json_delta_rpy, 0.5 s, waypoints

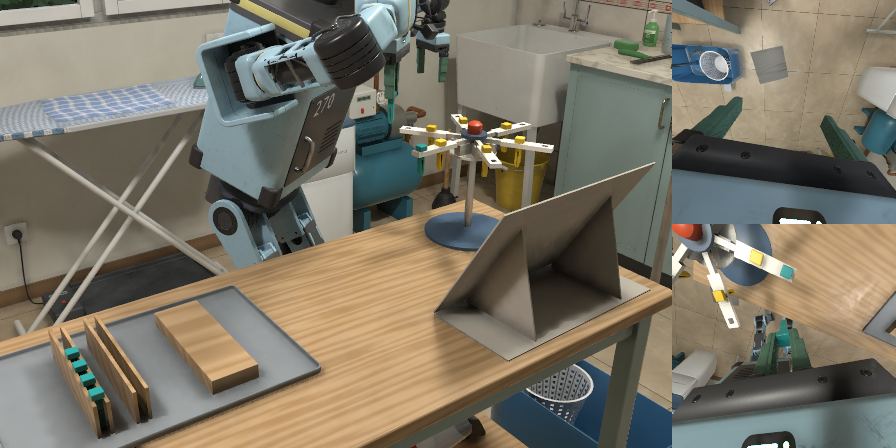R 289 -100 354, 0 0 -100, 11 -99 0, 17. L 162 539 239, 0 0 -100, -77 64 0, 110. Base. Camera 856 -1549 770, -39 82 -42, 90 43 0

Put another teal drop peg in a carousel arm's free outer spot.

{"right": {"position": {"x": -5.3, "y": 116.3, "z": -23.7}, "rotation": {"roll": 0.6, "pitch": 0.1, "yaw": -4.7}, "grip": 0.08}, "left": {"position": {"x": -0.2, "y": 0.1, "z": -0.5}, "rotation": {"roll": -0.1, "pitch": 0.0, "yaw": 0.0}}, "base": {"forward": 0.0, "left": -0.1, "turn_left": 0.0}}
